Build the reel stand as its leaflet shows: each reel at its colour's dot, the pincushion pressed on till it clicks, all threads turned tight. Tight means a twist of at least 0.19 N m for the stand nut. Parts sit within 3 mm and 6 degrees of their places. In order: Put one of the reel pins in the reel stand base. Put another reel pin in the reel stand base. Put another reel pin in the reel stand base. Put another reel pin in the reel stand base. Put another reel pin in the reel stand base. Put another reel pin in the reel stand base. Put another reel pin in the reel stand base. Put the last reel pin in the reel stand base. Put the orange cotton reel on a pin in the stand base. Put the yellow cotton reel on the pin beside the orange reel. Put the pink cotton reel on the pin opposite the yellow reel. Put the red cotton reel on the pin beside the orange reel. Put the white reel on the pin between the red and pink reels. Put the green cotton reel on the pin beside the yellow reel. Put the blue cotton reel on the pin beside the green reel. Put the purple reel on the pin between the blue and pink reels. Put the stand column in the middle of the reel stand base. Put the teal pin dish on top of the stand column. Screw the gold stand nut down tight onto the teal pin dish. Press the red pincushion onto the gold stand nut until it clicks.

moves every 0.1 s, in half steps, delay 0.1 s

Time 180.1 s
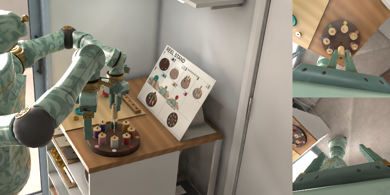C528 R466684538500600501504501400110e441642471 L479733652500600500573500432022e427677702

hold
L500512500
L500528500
L500544500
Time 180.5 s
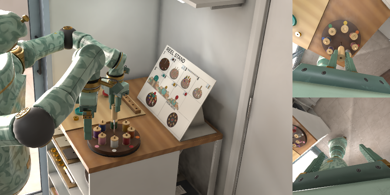C528 R466684538500600501504501400110e441642471 L479735652500600500573500432022e427677702

L500556500500500500500
L500562500
L500562500
L500554500
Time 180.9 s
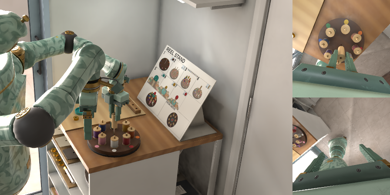C528 R466684538500600501504501400110e441642471 L479748652499600500573501432022e428684701

L498542498
L498528498
L498518500
L500508500
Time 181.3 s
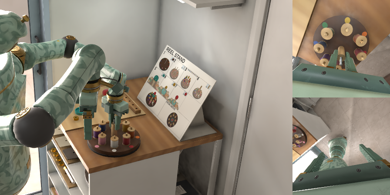C528 R466684538500600501504501400110e441642471 L479756652499600500573501432022e428687701

L500502500500500500510
hold
hold
hold
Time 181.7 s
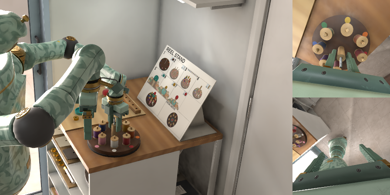C528 R466684538500600501504501400110e441642471 L479757652499600500573501432032e428688700

hold
hold
L498482500
L498460500
L500432500
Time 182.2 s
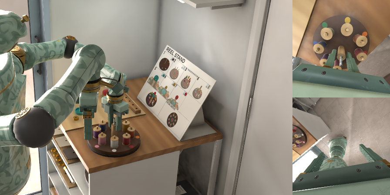C528 R466684538500600501504501400110e441642471 L479754652499600500573501432032e428687701

L498416500
L493422507
L487438518500500500540
L473470536
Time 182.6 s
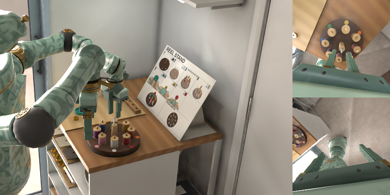C528 R466684538500600501504501400110e441642471 L478739653500600500573500432033e427680702

L458500555
L446524571
L439534580
L438540584
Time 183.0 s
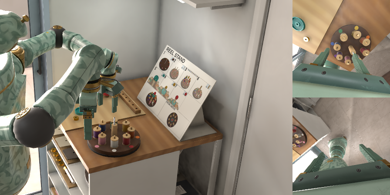C528 R466684538500600501504501400110e441642471 L469740666500600500573500432072e415679709

L438540584
L438538584
L436538585
L436538585
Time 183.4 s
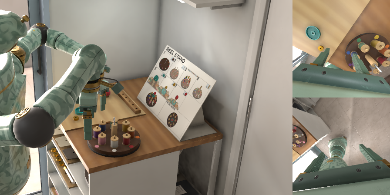C528 R466684538500600501504501400110e441642471 L456748683500600500573500432072e395679715

L438538582
L443538577
L448538571
L458538555
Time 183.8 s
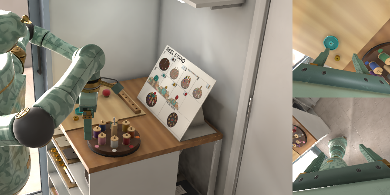C528 R466684538500600501504501400110e441642471 L443756700500600500573500432072e379676715

L471534537
L488522516
L497510505
L500504500
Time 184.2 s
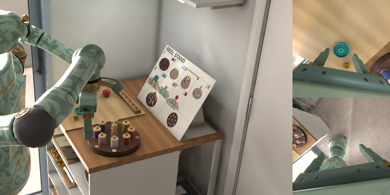C528 R466684538500600501504501400110e441642471 L438763707500600500573500432072e374675715

hold
hold
hold
hold
L500512498
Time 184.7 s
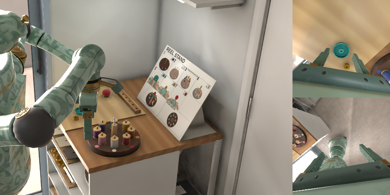C528 R466684538500600501504501400110e441642471 L438763707500600500573500432072e374675715

L500526500
L498530500
L498526500
L498514500
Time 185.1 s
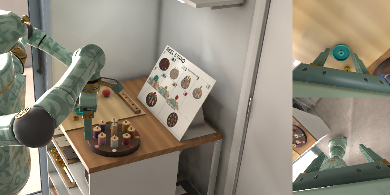C528 R466684538500600501504501400110e441642471 L438768707500600500573500432072e376676715

hold
L500500500
L500500500500500500460
L500500500500500500460
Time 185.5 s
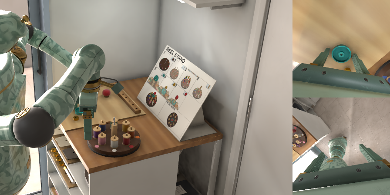C528 R466684538500600501504501400110e441642471 L438769707500600500573500432067e377677715

L498498500500500500460
L498498500500500500490
L500498500500500500490
L500500500500500500490
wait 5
L500482498
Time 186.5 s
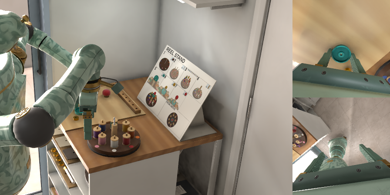C528 R466684538500600501504501400110e441642471 L438769707500600500573500432057e377677715

L503464495
L511450482
L523442466
L538448446
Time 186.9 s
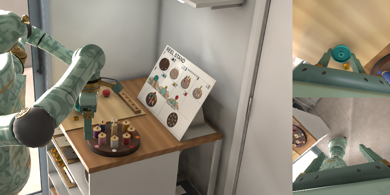C528 R466684538500600501504501400110e441642471 L439763705500600500573500432057e376675715

L552456429500500500500
L557462421
L557462421
L558462418
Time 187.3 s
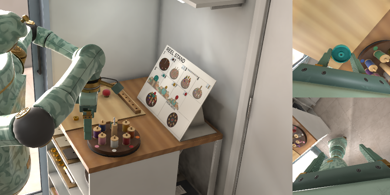C528 R466684538500600500504500400110e441642471 L449753692500600500573500432057e384678715

L558460418e583508489
L556462419
L559460420
L557462421
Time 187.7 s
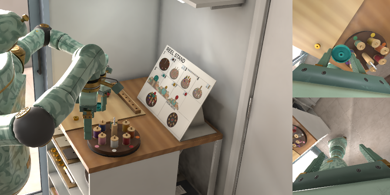C528 R466684538500600500504500400110e441642471 L461745675500600500573500432057e401680713

L557462421
L551470425
L545480436
L532498455
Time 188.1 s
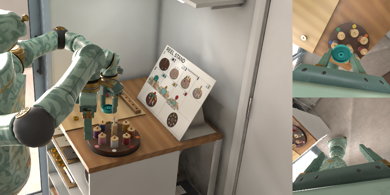C528 R466684538500600500504500400110e441642471 L473738659500600500573501432057e420680706

L520512471
L508514487
L501508496
hold
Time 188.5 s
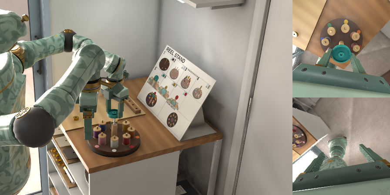C528 R466684538500600500504500400110e441642471 L479739652500600500573500432057e427680702

hold
hold
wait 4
L500502502
L500506502
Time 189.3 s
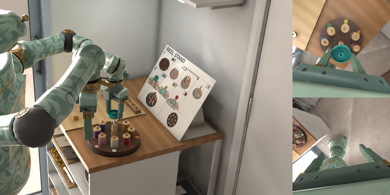C528 R466684538500600501504501400110e441642471 L478740652500600500573500432057e427681702

L500510502
L500510500
L500510500
L500510500
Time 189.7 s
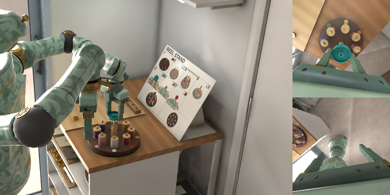C528 R466684538500600501504501400110e441642471 L479742652500600500573500432057e427682702

L498506500
hold
hold
hold
L500510500
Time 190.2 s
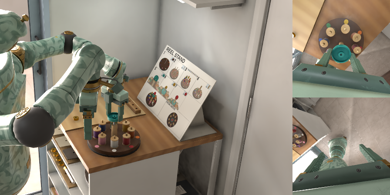C528 R466684538500600501504501400110e441642471 L479743652500600500573500432057e427682702

L500520500
L500528500
L500528500
L498524500
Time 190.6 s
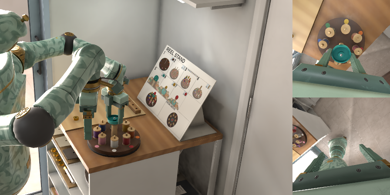C528 R466684538500600501504501400110e441642471 L479748652500600500573500432057e427685701

L498514500
L500506500
L500500500500500500510
L500500498500500500509
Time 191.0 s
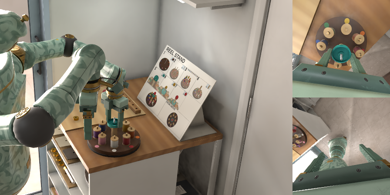C528 R466684538500600501504501400110e441642471 L479750652500600500573500432057e427686701

hold
hold
hold
hold
L498482500
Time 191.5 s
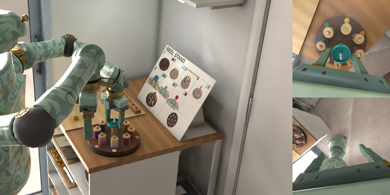C528 R466684538500600501504501400110e441642471 L479750652500600500573500432066e427686701

L498462502
L496440503
L491426505
L478434517
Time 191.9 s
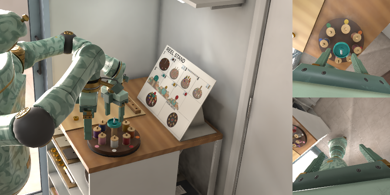C528 R466684538500600501504501400110e441642471 L478741652500600500573500432066e427682702

L466460529500500500473
L448492544
L435520554
L430538559
